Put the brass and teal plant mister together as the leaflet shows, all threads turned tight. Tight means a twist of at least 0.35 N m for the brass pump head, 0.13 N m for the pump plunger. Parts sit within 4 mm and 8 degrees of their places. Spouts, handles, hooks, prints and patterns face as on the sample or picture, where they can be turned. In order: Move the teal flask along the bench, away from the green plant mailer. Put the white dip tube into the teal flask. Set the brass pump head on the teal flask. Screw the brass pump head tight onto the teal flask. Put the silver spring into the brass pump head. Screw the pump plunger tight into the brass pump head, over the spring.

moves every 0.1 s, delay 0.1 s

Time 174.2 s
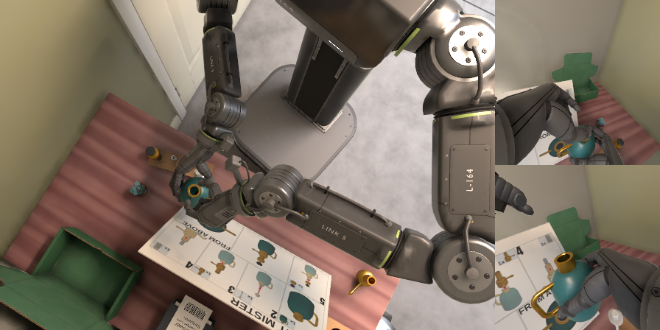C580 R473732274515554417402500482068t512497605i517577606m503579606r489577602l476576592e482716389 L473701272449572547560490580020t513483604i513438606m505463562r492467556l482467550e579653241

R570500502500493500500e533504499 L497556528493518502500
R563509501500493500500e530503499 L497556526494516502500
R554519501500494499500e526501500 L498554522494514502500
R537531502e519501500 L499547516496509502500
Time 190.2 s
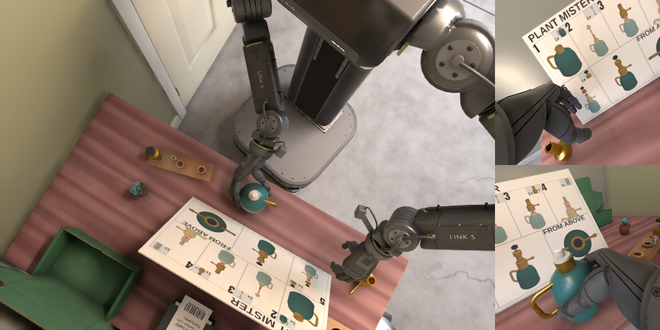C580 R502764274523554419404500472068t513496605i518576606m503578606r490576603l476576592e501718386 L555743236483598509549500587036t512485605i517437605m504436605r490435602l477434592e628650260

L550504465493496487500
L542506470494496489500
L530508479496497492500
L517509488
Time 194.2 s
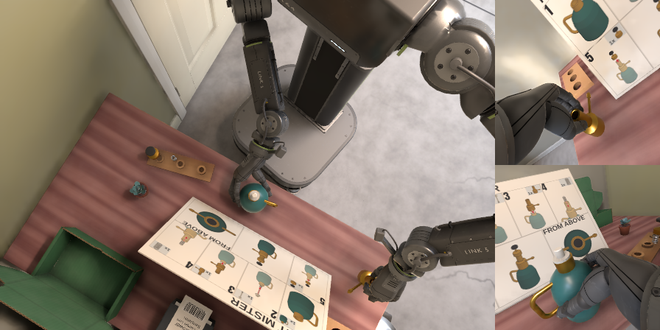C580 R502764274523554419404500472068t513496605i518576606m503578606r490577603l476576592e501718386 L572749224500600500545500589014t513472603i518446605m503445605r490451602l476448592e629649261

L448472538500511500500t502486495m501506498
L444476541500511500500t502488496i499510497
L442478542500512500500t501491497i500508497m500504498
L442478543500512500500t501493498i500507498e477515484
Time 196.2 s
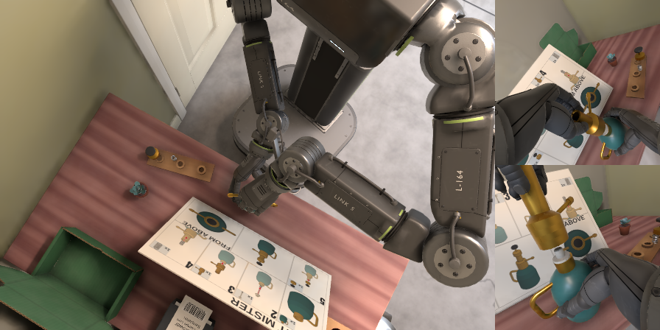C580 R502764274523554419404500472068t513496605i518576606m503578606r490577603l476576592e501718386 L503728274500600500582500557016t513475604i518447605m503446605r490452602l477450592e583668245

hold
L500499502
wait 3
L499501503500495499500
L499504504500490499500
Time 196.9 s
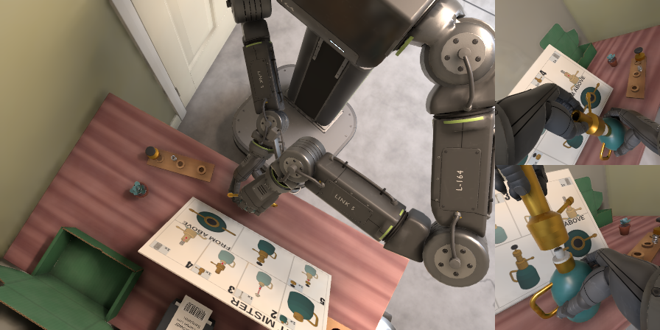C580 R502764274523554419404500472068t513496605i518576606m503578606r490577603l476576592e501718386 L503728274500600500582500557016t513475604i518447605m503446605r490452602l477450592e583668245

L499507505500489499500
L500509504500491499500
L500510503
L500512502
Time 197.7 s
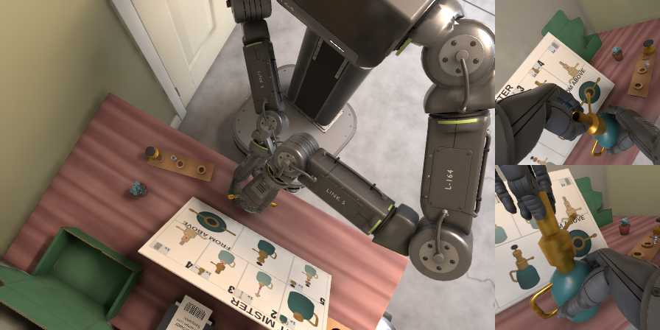C580 R502764274523554419404500472068t513496605i518576606m503578606r490577603l476576592e501718386 L503734275501600500575499566016t513475604i518447605m503446605r490452602l477450592e580674247

L500501501500518500500e509487495
L500500501500529500500
L500500501500527500500
Lt500490497
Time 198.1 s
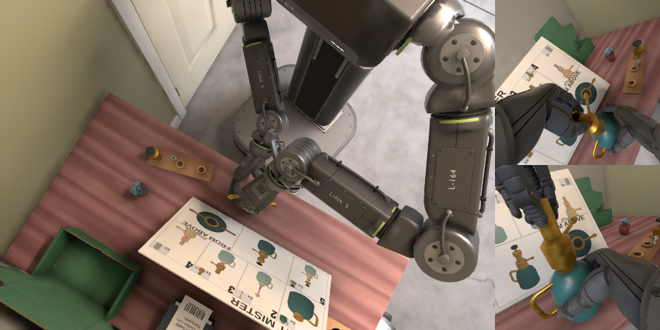C580 R502764274523554419404500472068t513496605i518576606m503578606r490577603l476576592e501718386 L503735275501600500584499554015t514475604i518447605m503447605r490452602l477450592e582671246

Lt498490497
hold
Lt497490497i499506498m501503499
hold
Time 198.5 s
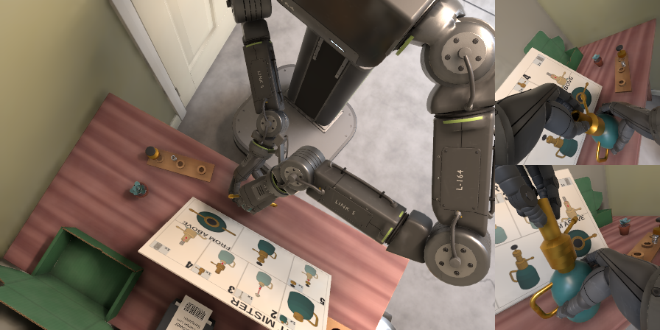C580 R502764274523554419404500472068t513496605i518577606m503578606r490577603l476576592e501718386 L503735275501600500591499542015t515475604i518447605m503447605r490452602l477450592e585668245

Lt497489497
hold
Li500507498
hold
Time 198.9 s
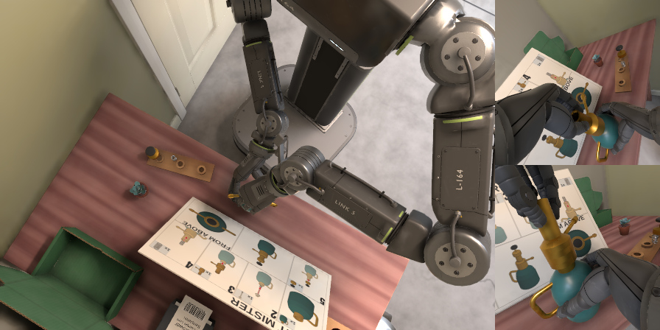C580 R502764274523554419404500472068t513496605i518577606m503578606r490577603l476576592e501718386 L503735275501600500591499542015t514475604i517447605m504447605r490452602l477450592e585668245

hold
L500500501500503500500t498494498i500503499m500502499
L500500501500505500500t501500500i499500500m500501500
L500500500500510500500t500501500i500499500m500499500r500499500l500499500
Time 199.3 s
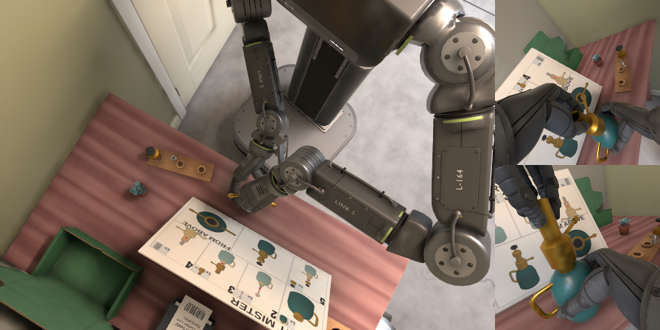C580 R502764274523554419404500472068t513496605i518577606m503578606r490577603l476576592e501718386 L503735275501600500591499541015t514475604i518447605m504447605r490452602l477450592e585668245

R500500501 L500500501500514500500t500501500i500498500m500498500r500498500l500498500
L500500501500517500500t499502500i500498500m500497500r500497500l500497500
L500500501500518502500t499502500i500497500m500497500r500496500l500496500
L502501500499513508500t498509500i500491500m500491500r500491500l501490500
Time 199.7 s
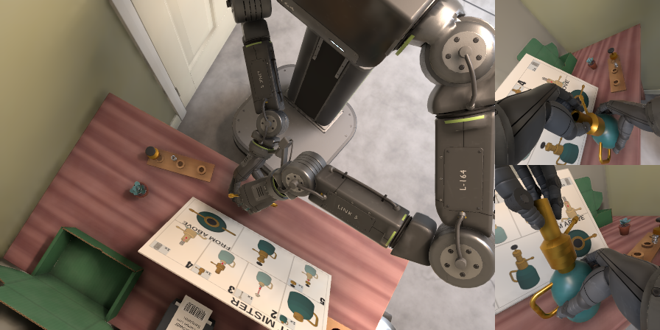C580 R502764274523554419404500472068t513496605i518576606m503578606r490577603l476576592e501718386 L503735275501600500596499529020t515477605i517445605m504445605r490450602l477449592e586666245

L503502499497508516500t498514499i500486500m500487500r500486500l500484501
L505503497496503522500t499517500i500483500m500483500r500482500l499479499
L507504495495501524500t499518500i500482500m500482500r500479500l499480497
L507505492495500525500t500518500i500484500m500482500r500480501l500484495
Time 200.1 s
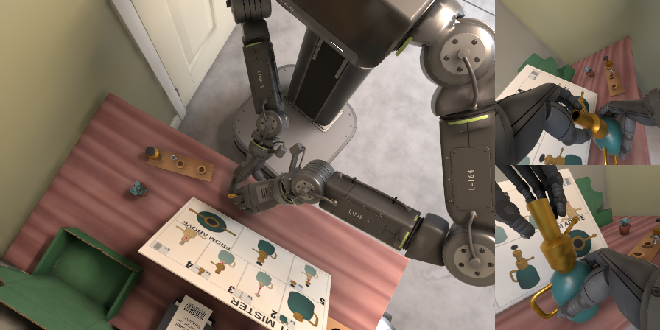C580 R502764274524554419404500472068t513496605i518576606m503578606r490577603l476576592e501718386 L503736274488599498598512518046t513490604i517431605m504432605r490436602l477432593e593667246

L505506489495500524500r500484500l500490496e533518520
Rm501486499r500493500 L499505481497498517500i500494500m500493500l500494497e520512513
L490503474498496510500e504507505
L476500471499495504500l500498499e485505497
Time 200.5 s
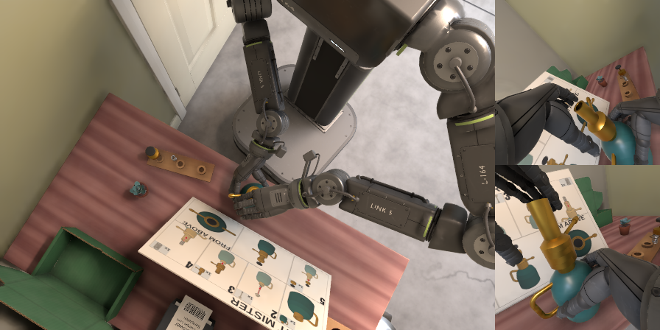C580 R503764274523554419404500472068t513496605i518576606m503578606r490577603l476576592e501718386 L504737271465593494592536517079t513507604i517416605m503415605r490415603l477417588e604673252

L463499473499494502500e471507493
L454499486499494500500
L450499501500494500500
L455499521500494500500
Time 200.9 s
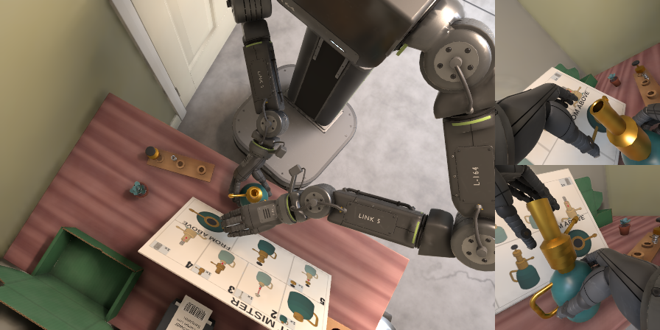C580 R502764274523554419404500472068t513496605i518576606m504578606r489577603l476576592e501718386 L496738262460591491589541521081t513508604i517414605m503413605r490413603l476414587e597675251

L465499536500494500500
L483498546499494500500e473523510
L501499550499494500500e487521512
L520500546500494500500e504517512
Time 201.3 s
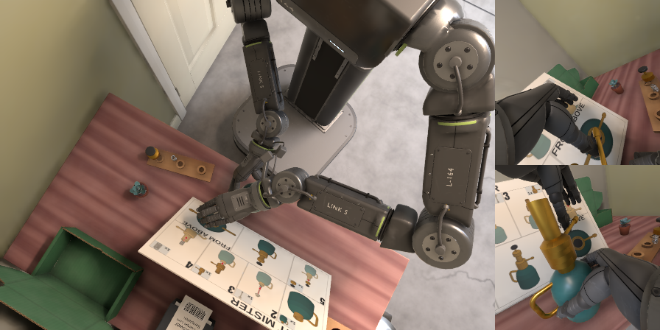C580 R502764274523554419404500472068t513496605i518576606m504578606r489577603l476576592e501718386 L483738267461591488587541527081t513508604i517414605m503413605r490413603l477414587e584682252

L535500536500494500500e519512511
L546500519500494500500e533503508
L551500501500494500500e542492504
L547500481500494500500t501502500e544482500
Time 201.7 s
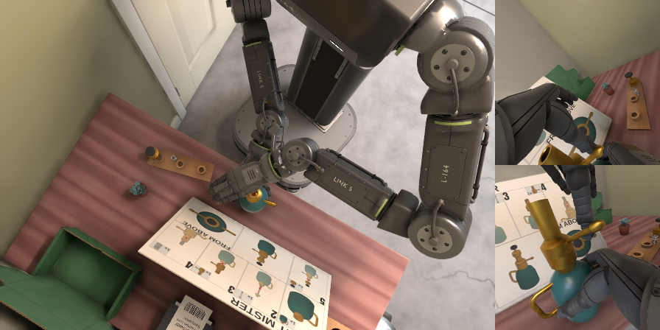C580 R502764274523554419404500472068t513496605i518577606m504578606r489577603l476576592e501718386 L491738281462591485585541533080t512507604i517414605m503413605r490413603l477414587e588686255

L538500466500494500500e539476497
L521501455500494500500t500502499e526477494
L504500450500494500500t499502499e511482492
L485500453500494500500e492491492
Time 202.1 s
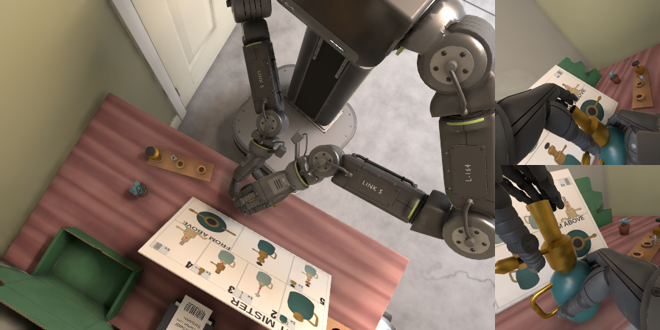C580 R502764274523554419404500472068t513497605i518577606m504578606r489577603l476576592e501718386 L503738273463591483583541539081t514508604i517414605m503413605r490413603l477414587e601680255

L469499461500494500500t497500500e477500492
L457499477499494500500
L451499494499494500500
L453499515499494500500t498498501
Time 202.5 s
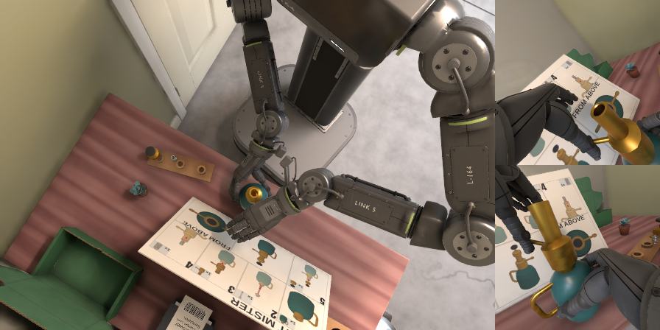C580 R502764274523554419404500472068t513496605i518577606m504578606r489577603l476576592e501718386 L497738259464591481580541544081t513510603i517414605m503413605r490413603l477414587e596679252

L461499532500494500500e455524509
L477500544500494500500t500497501
L495500550500494500500t502497501
L515500548500494500500
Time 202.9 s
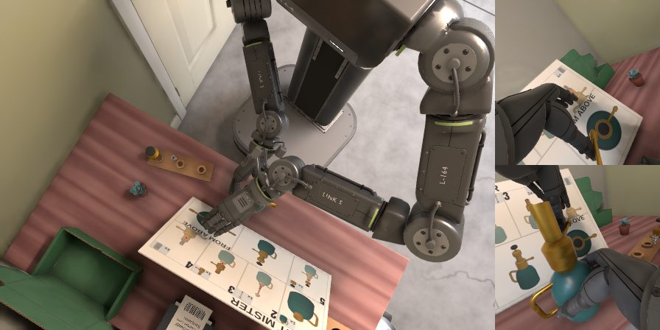C580 R502764274523554419404500472068t513496605i518577606m504578606r489577603l476576592e501718386 L484738265466591478577541550081t510509604i517414605m503413605r490413603l477414587e582686254

L531500540500494500500t503499500
L544500525500494500500t503501500e534514517
L551500507500494500500t503502500e549506515
L549500487500494500500e552495508
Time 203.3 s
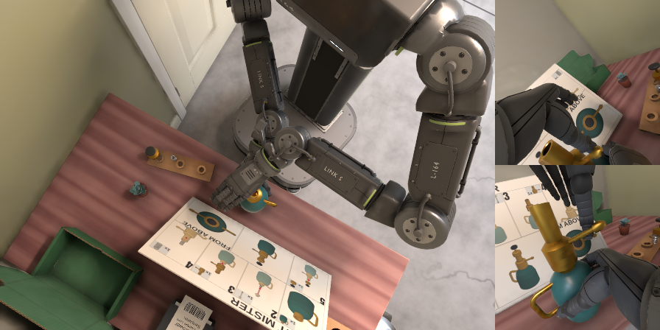C580 R502764274523554419404500472068t513496605i518577606m504578606r489577603l476576592e501718386 L491738278467591476573541555078t512505605i517414605m503413605r490413603l477414587e584692260

L542500470499494500500t501503499e546483499
L527500457499494500500e531478492
L511501450499494500500t498503499e516479489
L491500452500494500500
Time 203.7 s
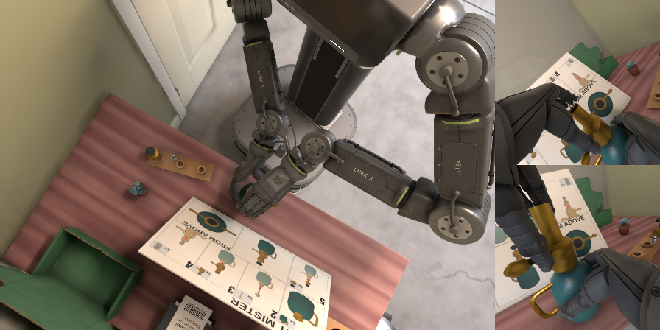C580 R502764274523554419404500472068t513496605i518577606m504578606r489577603l476576592e501718386 L505738271469591474569541559081t516507604i517414605m503413605r490413603l477414587e599689261

L474500458500494500500t497501500
L459500473500494500500t497499500
L452499489499494500500
L452499509499494500500t498497501e451521507
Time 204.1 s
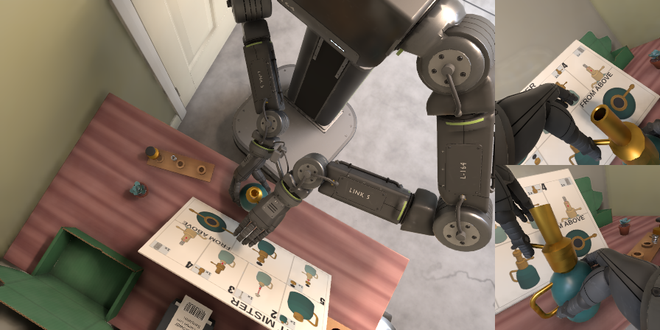C580 R502764274523554419404500472068t513496605i518577606m504578606r489577603l476576592e501718386 L499739257471591472565541564081t513511603i517414605m503413605r490413603l477414587e596687258

L458499526500494500500t499496501
L473499541500494500500e465529524
L489499550500495500500t502497501e482535535
L510500550500494500500e505537544
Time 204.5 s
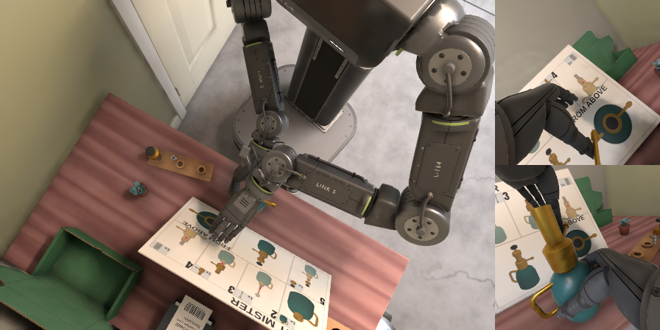C580 R502764274523554419404500472068t513496605i518577606m504578606r489577603l476576592e501718386 L486739262473591470561541568081t510507604i517414605m503413605r490413603l477414587e581695262

L527500544500494500500t503500500e525536552
L542500529500494500500e543527549
L550501513499494500500t502503500e553515541
L552501493499494500500e556502528
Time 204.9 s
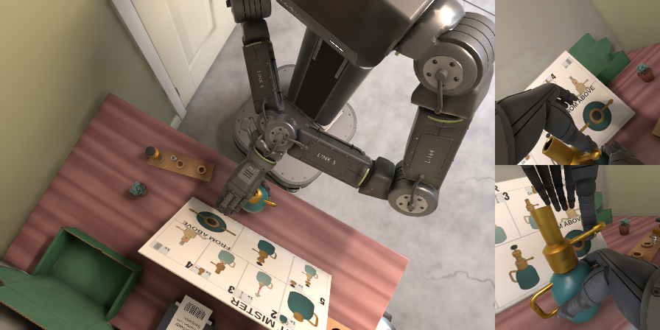C580 R502764274523554419404500472068t513496605i518577606m504578606r489577603l476576592e501718386 L489739275474591469558540571078t512504605i517414605m503413605r490413603l477414587e586706276

L547501475499494500500t501504499e551494519
L533500460499494500500e539493512
L518500452499494500500t499502499e522496510
L497500451499494499500t497501500e499504508
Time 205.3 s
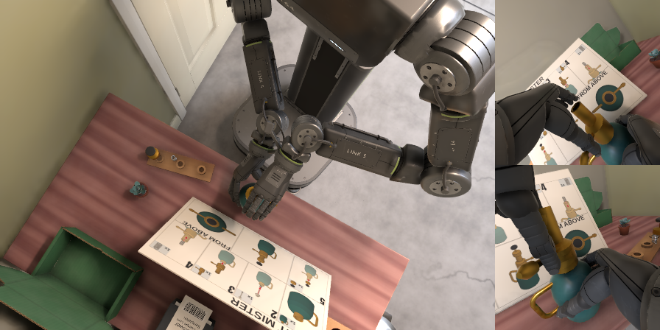C580 R502764274523554419404500472068t513497605i518577606m504578606r489577603l476576592e501718386 L506739271476591467552541575081t516508604i517414605m503413605r490413603l477414587e602706284

Rm499486498r501493500 L480500455499494499500
L464500468499494500500
L455499483500494500500t498498500e450519511
L452499504500494500500t499497501e446523528
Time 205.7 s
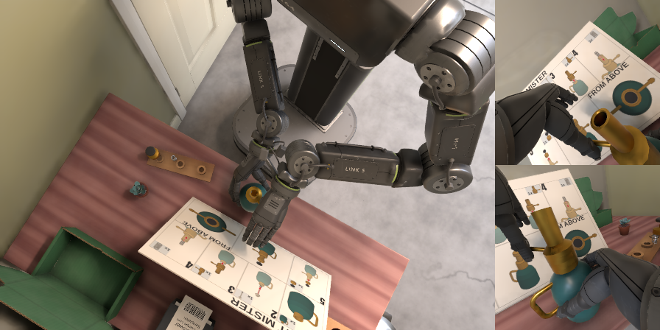C580 R502764274523554419404500472068t513496605i517577606m503578606r489577603l476576592e501718386 L502740256479591465547541578081t513511603i517414605m503413605r490413603l477414587e599708286

L455499520500494500500t500497501e449524544
L467499529499495500500t501497501e460520549
L481500526500496500500t502497501e474514544
L497501506503497499500e490506523
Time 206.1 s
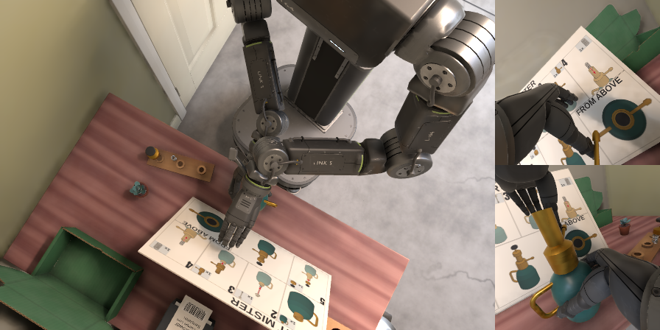C580 R502764274523554419404500472068t513496605i517577606m503578606r489577603l476576592e501718386 L488740259482591464542540581081t511508604i517414605m503413605r490413603l477414587e582715296

L508502484506498497500t502500500e498501507
L510502479506499497500t502500500e501499499
L507501485t501501500
hold
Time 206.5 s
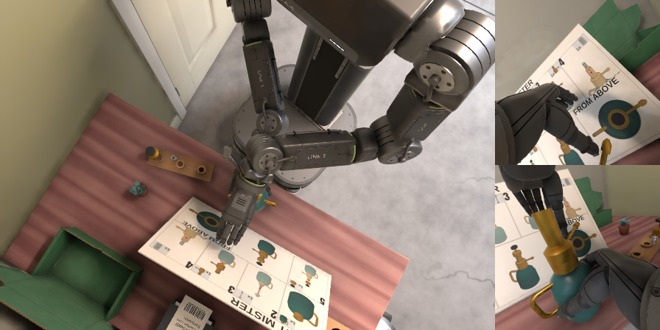C580 R502764274523554419404500472068t512496605i517577606m503578606r489577603l476576592e501718386 L489740258485593468541536584080t513506604i517414605m503413605r490413603l477414587e580716302

Lt500501500
L500499501
hold
L507500497502500499500
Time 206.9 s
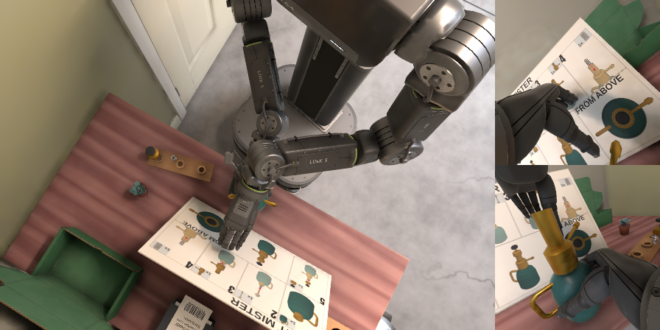C580 R502764274523554419404500472068t513496605i517577606m503578606r489577603l476576592e501718386 L489740256485594469541534585081t513508604i517414605m503413605r490413603l477414587e580716302

L520502490505499498500
L533504490508499496500
L542505496510499495500e530498504
L542506510511499495500e527501522
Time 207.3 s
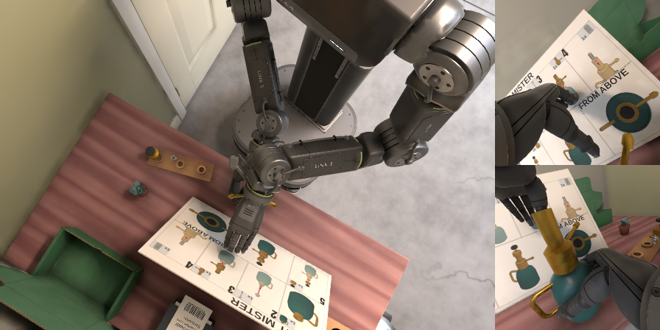C580 R502764274524554419404500472068t513496605i517576606m503578606r489577603l476576592e501718386 L494741254487596473541530586081t513508604i517414605m503413605r490413603l477414587e584716300

L537507524511499495500e520503537
L525507536511499495500e511503539
L512508543511499494500
L496509545511499494500
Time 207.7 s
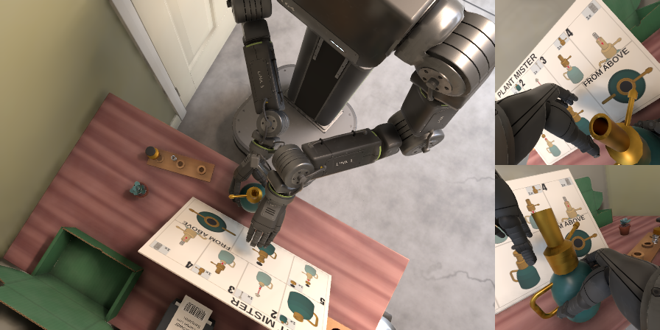C580 R503764274523554419404500472068t513496605i517577606m503578606r489577603l476576592e501718386 L506743260492599485542517589081t513508604i517414605m503413605r490413603l477414587e591716309

L480510542512499494500e470505526
L475508533510499495500e465504527
L481505521
hold
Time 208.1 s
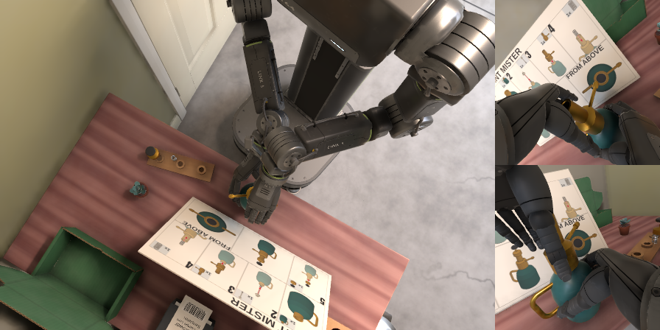C580 R502764274523554419404500472068t513496605i517576606m503578606r489577603l476576592e501718386 L503747273499600497541503591081t513508604i517414605m503413605r490413603l477414587e585718318

hold
hold
hold
hold
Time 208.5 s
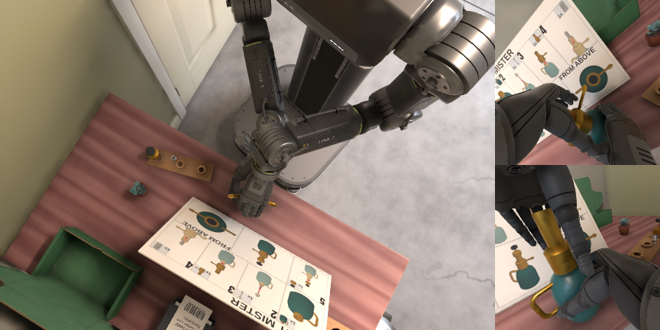C580 R502764274523554419404500472068t513496605i517577606m503578606r489577603l476576592e501718386 L501747276500600500541500591081t513508604i517414605m503413605r490413603l477414587e581718321

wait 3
L500500500
hold
hold
L500499500500498500500t500495500i500504500m500506500r500504500l500504502
L501499499500497500500t500489500i500510500m500511500r500510500l500509504e495500507
L501499500500501500500t500488500i500511500m500512500r500511500l500509504
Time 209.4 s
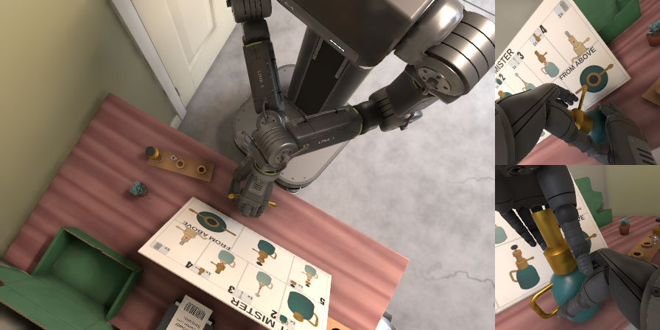C580 R502764274523554419404500472068t513496605i517576606m503578606r489577603l476576592e501718386 L501747275500600500540500592075t513505605i517417606m504416605r490416603l477416588e581718321

L501500501500506500500t499489500i500510500m500512500r500510499l500508503
L500499501500507500500t499488500i500511500m500512500r500511500l500509501
L500500501500505500500t500486500i500511500m500512500r500511500l500513501
L500499501500503500500t500489500i500511500m500511500r500512500l500511500
